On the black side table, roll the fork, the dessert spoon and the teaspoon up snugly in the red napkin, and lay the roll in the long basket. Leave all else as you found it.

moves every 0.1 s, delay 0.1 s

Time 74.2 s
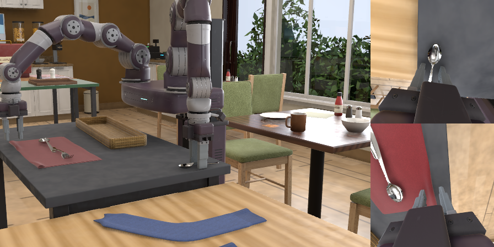C510 R348582639500600500415500447035e392485676 L509589578500600500452500588036e507464593

L501499501
hold
hold
L501498501500500500464
hold
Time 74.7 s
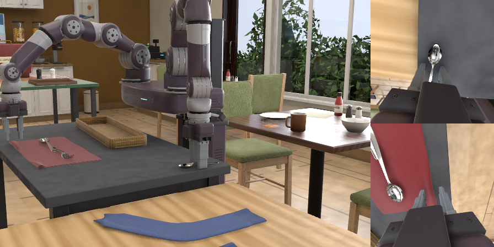C510 R348581639500600500415499447035e392485676 L509589578500600500452500588036e507464593

L500498501
hold
hold
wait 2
L500485502
L498471502
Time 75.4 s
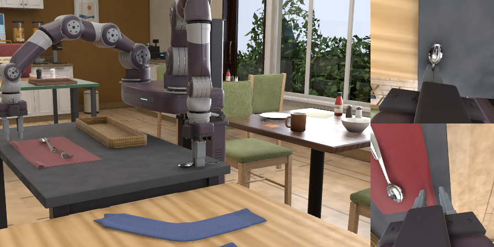C510 R348581639500600500415499447035e392485676 L509589578500600500452500588005e507463593

L487460506500504500500
L473457511500510500500
L456470517500517500500
L443488521501522500500
L437498522501524501500
